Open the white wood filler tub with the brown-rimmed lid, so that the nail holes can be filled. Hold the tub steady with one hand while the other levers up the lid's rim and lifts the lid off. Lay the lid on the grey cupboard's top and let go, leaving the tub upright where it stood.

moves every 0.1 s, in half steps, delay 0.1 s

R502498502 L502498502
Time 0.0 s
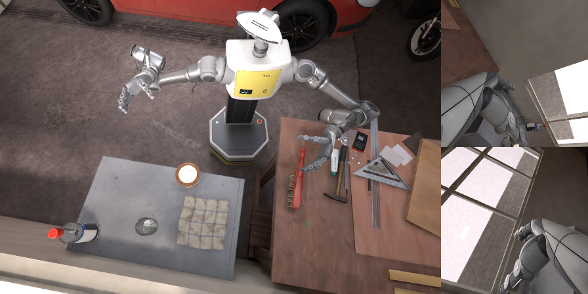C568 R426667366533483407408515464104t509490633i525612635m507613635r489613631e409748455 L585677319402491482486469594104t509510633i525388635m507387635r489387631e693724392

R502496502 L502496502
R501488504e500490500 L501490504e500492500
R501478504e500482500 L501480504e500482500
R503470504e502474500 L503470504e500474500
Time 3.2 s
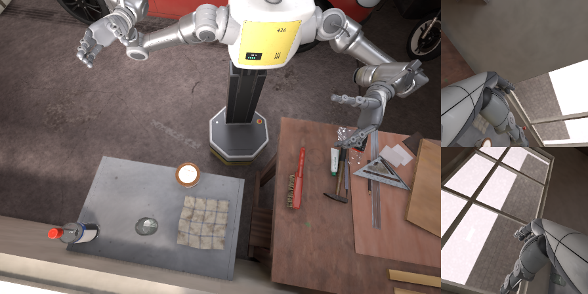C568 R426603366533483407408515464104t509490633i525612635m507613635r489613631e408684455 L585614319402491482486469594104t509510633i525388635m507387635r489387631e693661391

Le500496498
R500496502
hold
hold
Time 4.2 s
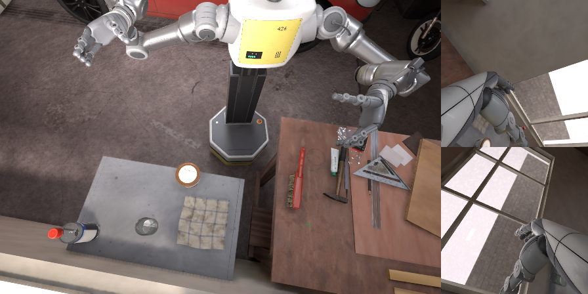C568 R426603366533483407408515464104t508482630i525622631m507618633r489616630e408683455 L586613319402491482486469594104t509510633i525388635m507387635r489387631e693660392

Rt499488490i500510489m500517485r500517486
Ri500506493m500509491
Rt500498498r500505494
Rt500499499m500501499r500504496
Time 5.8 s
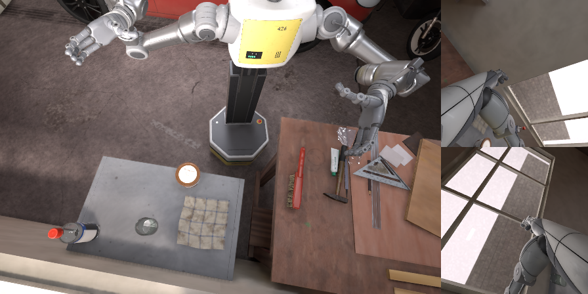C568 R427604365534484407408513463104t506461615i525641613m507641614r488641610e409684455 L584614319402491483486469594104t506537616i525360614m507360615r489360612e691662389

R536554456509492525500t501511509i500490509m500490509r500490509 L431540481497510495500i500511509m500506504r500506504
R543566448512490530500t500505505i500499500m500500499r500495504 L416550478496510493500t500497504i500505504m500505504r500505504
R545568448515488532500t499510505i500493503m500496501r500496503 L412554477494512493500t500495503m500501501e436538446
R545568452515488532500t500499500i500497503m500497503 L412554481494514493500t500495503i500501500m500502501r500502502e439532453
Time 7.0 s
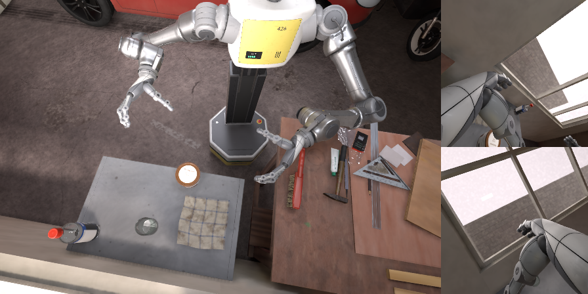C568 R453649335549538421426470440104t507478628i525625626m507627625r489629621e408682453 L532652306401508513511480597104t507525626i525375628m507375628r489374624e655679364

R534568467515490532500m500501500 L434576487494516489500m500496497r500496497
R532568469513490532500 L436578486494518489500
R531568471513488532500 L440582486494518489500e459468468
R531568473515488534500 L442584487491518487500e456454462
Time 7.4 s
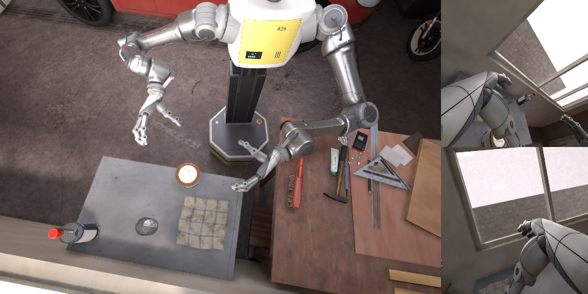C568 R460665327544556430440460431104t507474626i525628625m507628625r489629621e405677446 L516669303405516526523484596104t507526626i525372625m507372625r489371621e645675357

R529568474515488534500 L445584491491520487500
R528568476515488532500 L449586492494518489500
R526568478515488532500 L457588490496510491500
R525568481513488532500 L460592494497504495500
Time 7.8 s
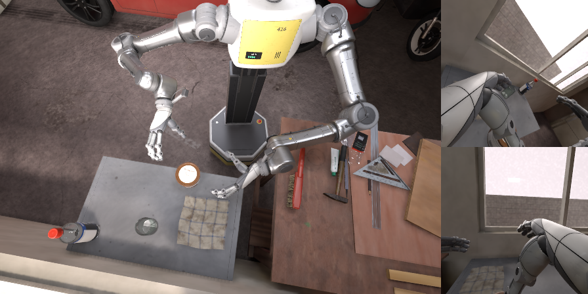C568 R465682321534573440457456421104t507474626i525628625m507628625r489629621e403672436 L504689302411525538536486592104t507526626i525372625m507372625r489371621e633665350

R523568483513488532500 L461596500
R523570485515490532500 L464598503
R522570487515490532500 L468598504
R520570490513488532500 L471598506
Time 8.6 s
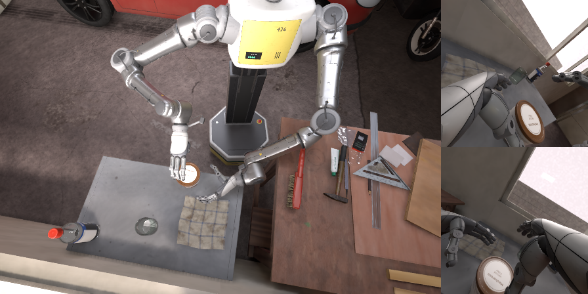C568 R472713315503592460491460409104t507474626i525628625m507628625r489629621e407676417 L489731302412527539537487592104t507526626i525372625m507372625r489371621e607678353

L497516507
R503500504500500502500
hold
hold
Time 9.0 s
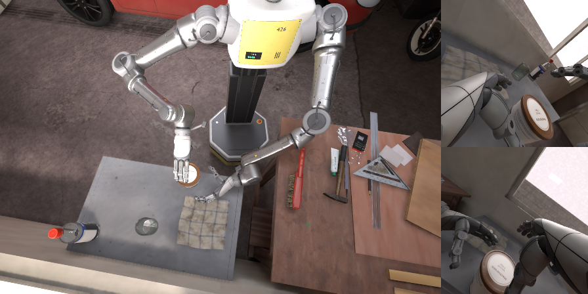C568 R473716315500592462494462408104t507474626i525628625m507628625r489629621e408677416 L488736303412527538536487592104t507526626i525372625m507372625r489371621e605680354

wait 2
R503496504 L503496505
L504494507
R503496504
R503496504
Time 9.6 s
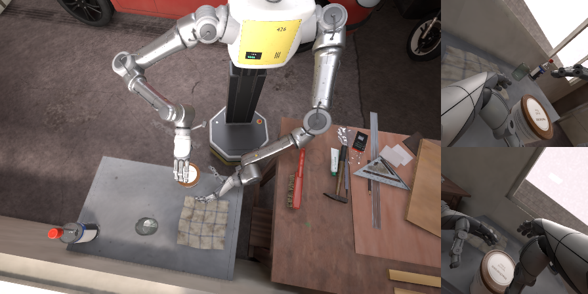C568 R473716315500592462494462408104t507474626i525628625m507628625r489629621e408676416 L488735303412527538536487592104t507526626i525372625m507372625r489371621e606680354

hold
Ri500498502 Lt500499500m500501500
R502504498504502499500t500501500i500498501r500497502 L490504510t501495501i500504503m500505503r500504503
R502512489510506498500t500505502i500496502m500499501 L473512518t501494502i500505504m500505504r500505504
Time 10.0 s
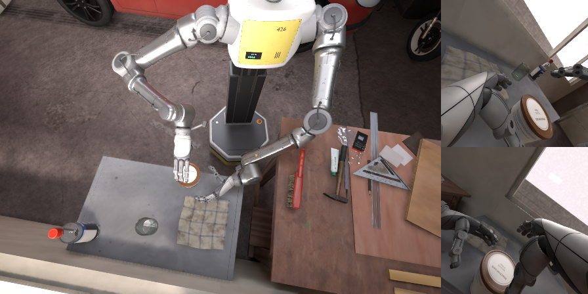C568 R473716315500593463493463407104t507474626i525627626m507628625r489628621e408677416 L487736304412527538536487592104t507523626i525373625m507373626r489372622e605680354

R503520485516510497500t500501500i500499500m500498501r500499501 L456520523t501495502i500505504m500504504r500505504
R503524485518514498500t500502501i500498501m500499500r500500501 L446522527t501495502i500505503m500505503r500505503
R505526487520514498500t500499499i500501499r500501500 L446518527t500497502i500506504m500506504r500506503
R504526489520514496500t500501500i500499500r500499500 L454514524t500498501i500506503m500506503r500505503
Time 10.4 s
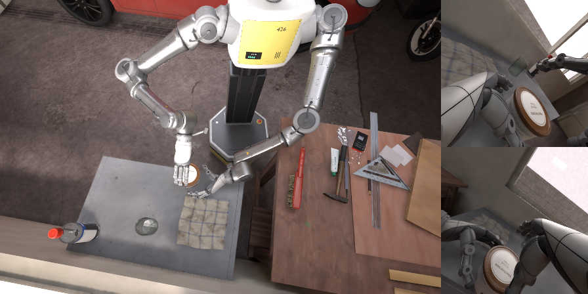C568 R473722312499597476484476404104t507477627i525625627m507627626r489627623e412680408 L476741308412527539536487592104t508517629i525379630m507380631r489379627e594685358

R504528491520514496500t500505502i500498501m500499501e525524471 L466510521t500498501i500506503m500505503r500504503
R503528493520514496500t500499499i500501499m500500501r500501500 L475506517t500501499i500506503m500506502r500504503
R503528495518512498500t500499499i500502499m500499501r500500501 L486502511t500499501m500505502r500505503
R502532498516512499500m500499501 L497498507t500497502i500504502m500505501r500506502
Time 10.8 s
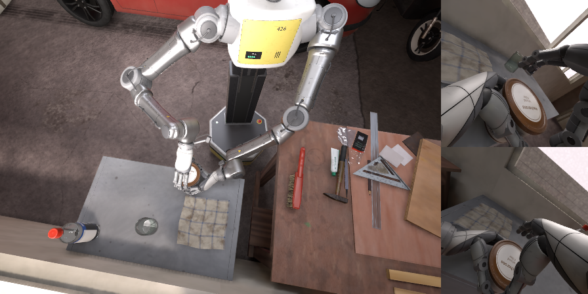C568 R473729311501600490474491404104t507478627i525625626m507627626r489627623e417684402 L470743311412527539536487592104t508517629i525386634m506387635r489385631e587686361

R502532498512508498500r500499500 Lt500496503i500499500m500504501r500506501
R502528502 Lm500505500r500505500
R501516504i500500501 Lt500499500m500505500r500504500
R501506504 Lm500505500r500499500
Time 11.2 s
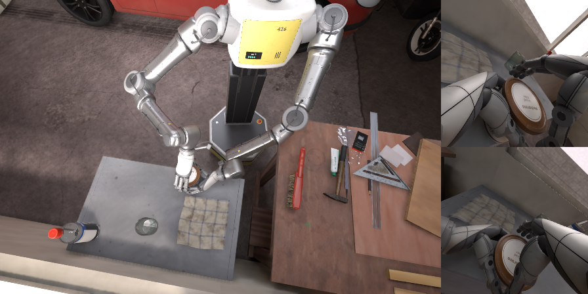C568 R473735310502600496470496405104t507478627i525626626m507626627r489626623e418687401 L470743311412527538536487592104t508517631i525384634m506392635r489391631e587687361

Lt501486504i500508503m500502500r500501500
Ri500499500 Lt500475506i500515504m500505500r500503500
Lt500464506i500520505m500509501r500504501
Lt500463505i499519504m500511501r500505501
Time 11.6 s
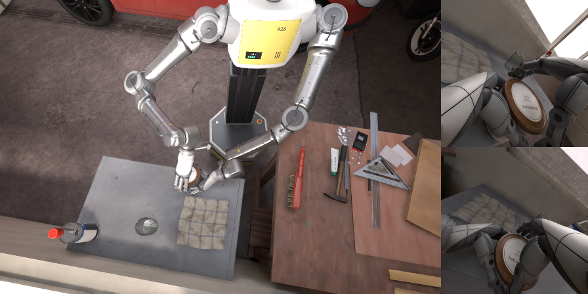C568 R473736310501600495470496405104t507478627i525625627m507626627r489626623e419687401 L470743311412527538536487592104t508513632i525388635m506393635r489391631e587687361

Rt500503501i500497502m500498502r500498502 Lt500464504m500511500
Rt501505502i500495503m500495503r500496503 Lt499467504m500512500
Rt501505502i500495503m500495503r500495503 Lt499468504m500513500r500506501
Rt500504502i500495503m500495503r500495503 Lt499468504
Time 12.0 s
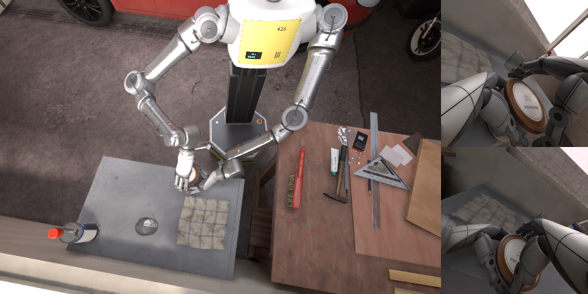C568 R473736310502600495470496405104t508482628i525621630m507621630r489623626e419687401 L470743311412527538536487592102t509510633i525390635m507393636r489391632e587687362

Rt500503502i500496503m500496503r500495503 Lt499467504
Rt500502502i500496503m500496503r500496503 Lt499467504m499512500
Rt500503502i500495503m500495503r500496503 Lt498467504
Rt500503502i500493503m500495502r500495503 Lt498468504
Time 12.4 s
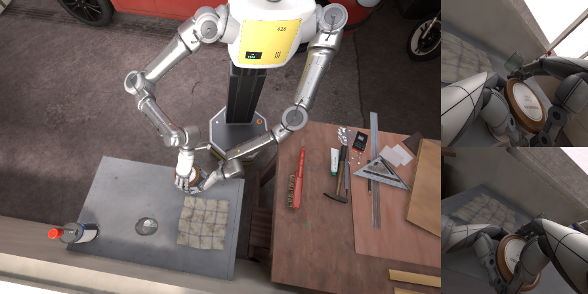C568 R473736310502600495470496405104t508485630i525617633m506616634r489617630e419687401 L470743311412527538536487592102t509510633i525390635m506393636r489392632e587687362

Rt500499499i500498500m500494501r500494502 Lt498468504i500516504m500512500
Rt500503501i500496502m500499500r500493501 Lt498468503
Rt500517503i499491503m500497500r500498500 Lt498468504
Rt500529505i499484505m500493501r500497501 Lt497468504i499518504
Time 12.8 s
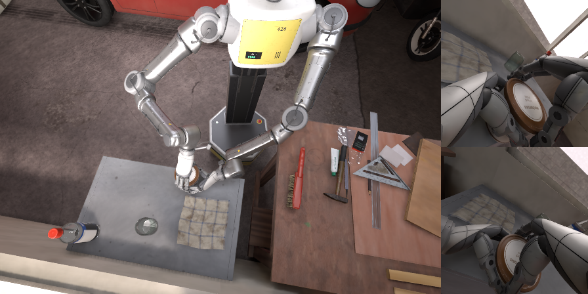C568 R473736310502600495470496405104t508485631i525615634m506613634r489612631e419687401 L470743311412527538536487592102t509510633i525389635m507394636r489392632e587687362

Rt501535504i499479505m500490501r500495501 Lt497468504
Rt500531503i499477505r500495501 Lt497468504
Rt500531503r500493502 Lt497467504i499518504
R500496500498502502500t500530503i498480505m500489501 Lt497467504
R500494500496502503500t499530503r501494501 Lt497468504
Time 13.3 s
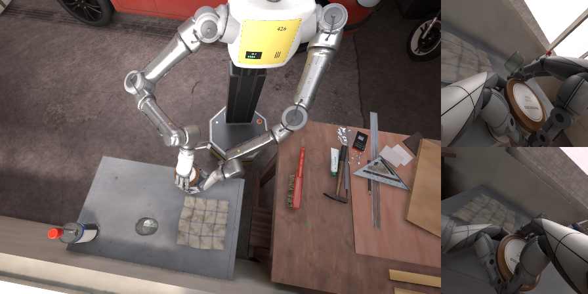C568 R473735311502600495470496405104t509489632i526614634m507614635r488614631e419687401 L470743311412527538536487592103t509510633i525389635m507394636r489392632e587687362

R500490500495500503500t499530503r501493501 Lt497468504
R500486502495500503500t499530503 Lt497468504
R500484502493500504500t499530503 Lt496468503
R502484502491500504500t499530503m499487501 Lt496468503
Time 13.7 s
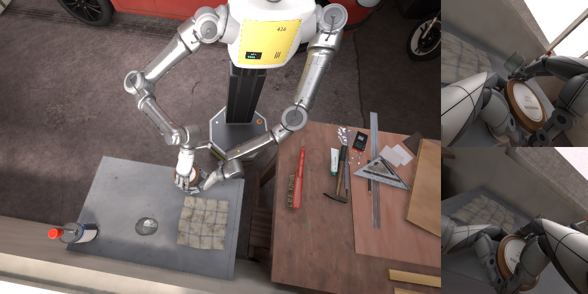C568 R473734310500600492470492405104t509489632i526615634m507615635r488615631e418686402 L470743311412527538536487592103t509510633i525389635m507394636r489392632e587687362

R502484502493500504500t499530503 Lt496469503
R500484502495500503500t499529502i498482504m499486501r502492502e500504502 L503496505500500498500t496469503
Rt499529502 Lt496469503
R498494500496500501500t499529502 Lt495470503
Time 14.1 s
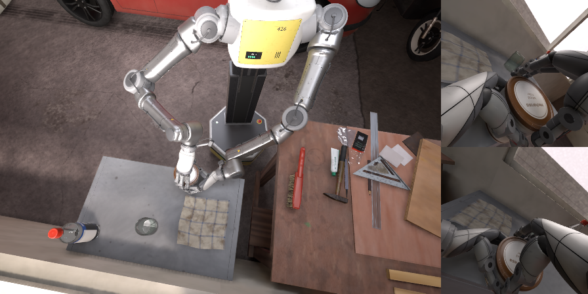C568 R474732310499599487470487405104t509490632i526613635m507616635r488615631e418687402 L470743311412527539536487592102t509509633i525389635m507394636r489392632e587687361

Rt498528502i497483504r502490502 Lt495470503
Rt498528502m499485501 Lt495470503
R496490501t498528502 Lt495470503
R492476500495500503500t498528502 Lt495470503
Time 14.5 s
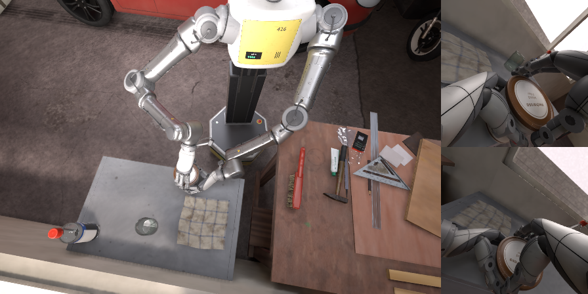C568 R473731311499599486470486405104t509490632i526613635m507616635r489615630e418687403 L470743311412527539536487592102t509509633i525389635m507394636r489392632e587686361

R481460498489502504500t498528502 Lt494470503r501506501
R458452492482502504500t498528502 L505498505t494471503
R436456488480502502500t498527502m500484501 Lt494470503
R415468483478502500500t497527502i497482504e467470550 Lt494469503i499516503r500504501
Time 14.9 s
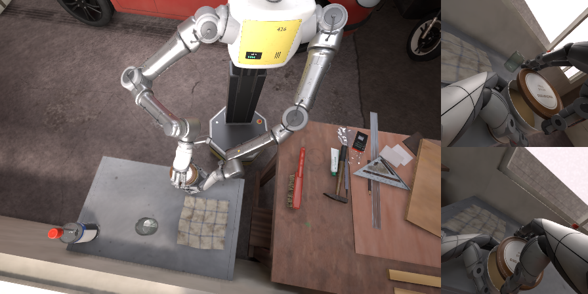C568 R467724309496597477470477408104t509490633i526613635m506616635r488616630e412681408 L470743311412527538536487592102t509510633i525390636m507395636r490393632e587687361

R404484479480504500500t497527502 Lt494469503
R400498478485504499500t497527502r502489502 Lt494469503i500514503
R401512475491502498500t497527502 Lt494469503
R405526476501502494500t497526502 Lt493470503
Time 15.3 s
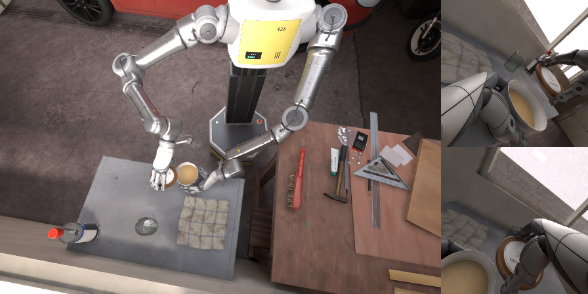C568 R446722303496594466468466412104t509490632i526613635m507616635r488616630e406674417 L470743311412527538536487592101t509510633i525391636m507394636r490393632e587687361

R410540478510502490500t497526502i497483504 Lt493470503
R422552479520504486500t497526502e501488477 Lt493470503i499514503
R437562480527504484500t496526502e510500461 Lt493470503
R456568484529504482500t496526502r503489503 Lt493470503
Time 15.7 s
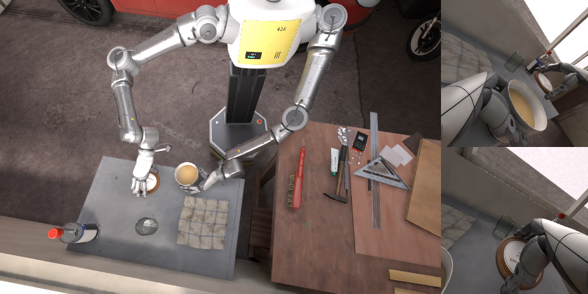C568 R427732298504597476463479409104t509490633i526614634m506616635r488616630e406670414 L470743311412527538536487592101t509510633i525391636m507394636r490393632e587687361

R471568490527504482500t496526502 Lt493470503
R485564497518504488500t496526502r503488503 Lt493470503
R496556501507502494500t496526502r502487503 Lt493470503m500511500
R501538504t496526502 Lt493470503
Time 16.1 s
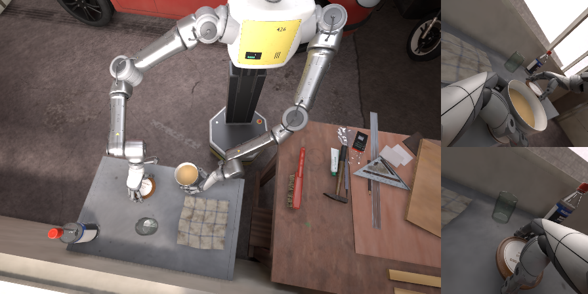C568 R422748297515599493460499408104t509490633i526614634m507616635r489616630e410675407 L470743311412527538536487592101t509510633i525391636m507394636r490393632e588687361

R503520504t495525502 Lt492470503
R503506504t495525502 Lt492470503
R503500504t495525502r503486503 Lt492470503
Rt495525502 Lt492470503
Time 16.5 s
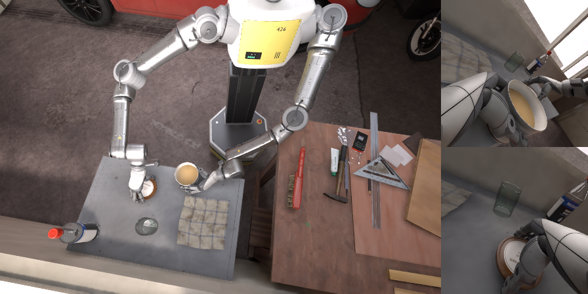C568 R421752297515599492460499408104t509490632i525614634m507616635r489616631e411677407 L470743311412527538536487592101t509510633i525391636m507394636r490393632e587687361

Rt495525502 Lt492470503
Rt496516502i498489503m500489501r502491502 Lt494481502i500509502m500507500r500503500
Rt499504501i499498501m500498501r500498501 Lt499496501i500502501m500502500r500501500
Rt500499500i500501500m500501500r500501500 Lt500501500i500499500m500499500r500499500
Rm500501499
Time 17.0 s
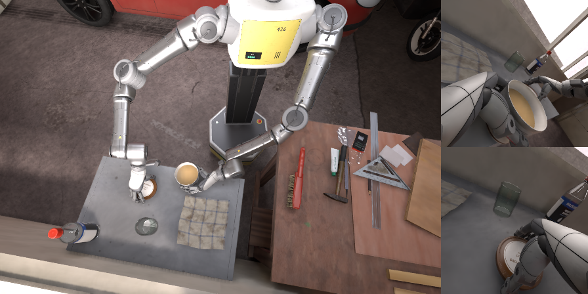C568 R421752297515599492460499408104t509488632i526614634m507617635r489616631e411677407 L470743311412527538536487592104t509512632i525390636m507394636r490393632e587687361

Rt500501501i500501500m500501499r500501499 Lt500499501i500499500m500499500r500499500
R502498502i500504498m500501499r500501499 Lm500499500r500499500
Rt500499500i500505497m500504498r500504497 Lt500499500i500494497m500496500r500496499
Rt499493496i500507495m500507495r500507495 Lt500503498i500491495m500490497r500493497
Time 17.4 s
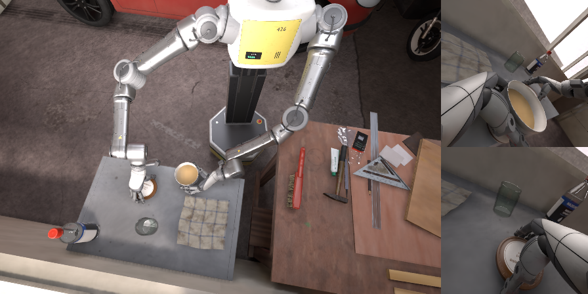C568 R421752297515599492460499408104t508486632i526616633m507618633r489618630e411677407 L470743311412527538536487592104t508516631i525388635m507392636r490391632e587687361

Rt499489493i499508494m499509492r500508493 Lt499506495i500490493m500487494r500490495
Rt499489494i499509493m500509493r500507494 Lt499509494i500490493m499488493r500492495
Rt499495497i500506496m500504496r500505496 Lt499509496i500490493m499489493r499490494
Ri500502499m500499500r500502499 Lr499491494
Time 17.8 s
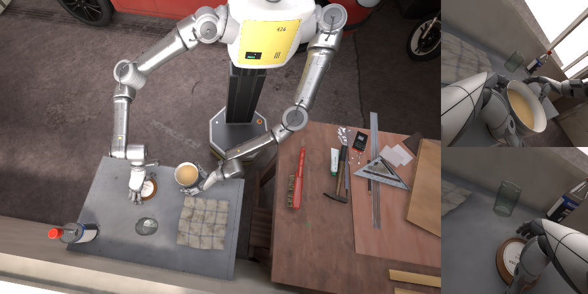C568 R421752297515599493460499408104t507476626i525627625m507629625r488627622e411677407 L470743311412527538536487592104t508521627i525375627m507377629r489380627e587687361

Rt500499500i500499501m500498502r500499501 Li500498499m500496497r499493496
Rm500498502 Lr500496498
R503490504 L507496505
R503470504 L520492498
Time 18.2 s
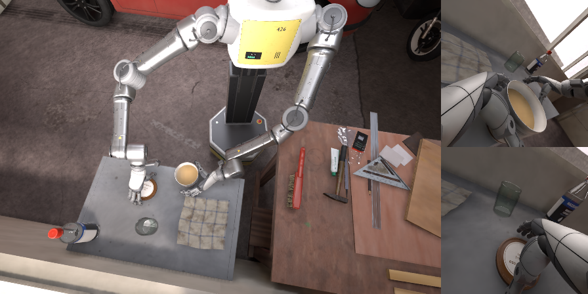C568 R421752297515599493460499408104t507475626i525627626m507627626r488627622e411677407 L470743311412528538536487592104t507526626i525371624m506372625r489371622e588687361

R503448505496500503500 L537486490
R506428509487500507500 L556474483
R509422514478500511500e479472535 L569464478
R510424518472500512500e481482545 L571456477
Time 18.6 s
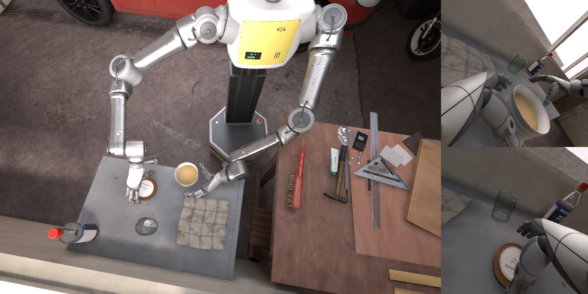C568 R422740297511598486460492409104t507475626i525627626m507627627r488627622e406670412 L478739307412528538536487592104t507526626i525372625m506372625r489371622e599684357

R510434520470500512500 L563456481
R508452519475500509500 L548462486
R507468513483500508500 L533472491
R504486507491500504500 L516484497
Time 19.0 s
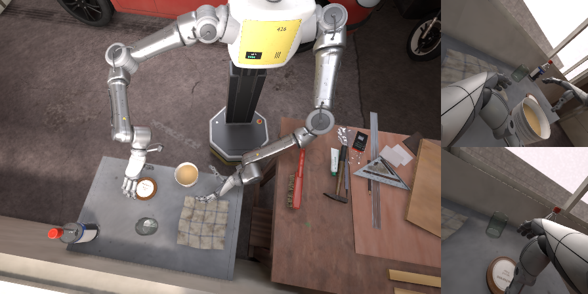C568 R423728300504594467462471412104t507475626i525627626m507627627r488627622e404668421 L490731302412528538536487592104t507526626i525372625m506372625r489371621e610678353

hold
hold
hold
L503498505
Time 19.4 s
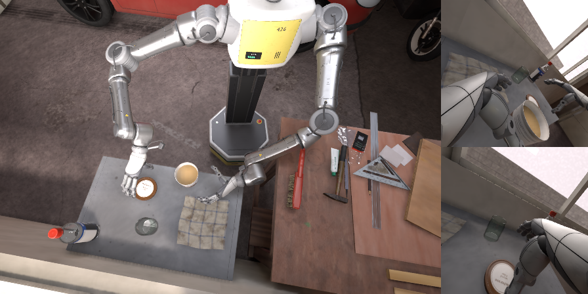C568 R423727300503593465462468413104t507475626i525627626m507627627r488627622e404669422 L491730302412528538536487592104t507526626i525372625m506372625r489371621e610677352

hold
R503496504 L503498505
L503498505
R503498504
hold
